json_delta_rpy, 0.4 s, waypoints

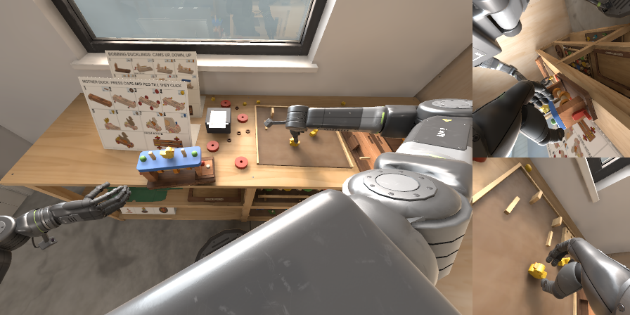R 355 -494 64, -23 -25 -94, 74 -67 0, 33, tips 15 23 124, 23 71 126, 7 70 125, -10 40 66, -21 39 60. L 414 221 114, 70 -65 -31, 70 71 10, 59, tips 15 -10 124, 22 -84 125, 4 -84 125, -12 -85 122, -27 -86 109. Base. Head -27 55. Camera 63 -33 603, 49 -26 -83, -46 -89 1

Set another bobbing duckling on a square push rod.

{"right": {"position": {"x": 0.2, "y": 1.1, "z": -29.5}, "rotation": {"roll": 0.0, "pitch": 0.0, "yaw": -0.5}, "thumb": {"thumb_x": 0.1, "thumb_y": -0.2, "thumb_z": 0.0}, "index": {"index_x": 0.0, "index_y": -0.3, "index_z": 0.0}, "middle": {"middle_x": 0.0, "middle_y": -0.3, "middle_z": 0.0}, "ring": {"ring_x": 0.0, "ring_y": 0.0, "ring_z": 0.1}, "little": {"little_x": 0.5, "little_y": 0.2, "little_z": -0.7}}, "left": {"position": {"x": -0.1, "y": -0.2, "z": 0.0}, "thumb": {"thumb_x": 0.3, "thumb_y": -0.5, "thumb_z": 0.6}, "index": {"index_x": -0.1, "index_y": 0.5, "index_z": 0.5}, "middle": {"middle_x": 0.0, "middle_y": 0.1, "middle_z": 0.0}, "ring": {"ring_x": 0.0, "ring_y": 0.2, "ring_z": 0.0}, "little": {"little_x": 0.1, "little_y": 0.0, "little_z": 0.0}}, "head": {"pan": -0.1, "tilt": 0.0}}
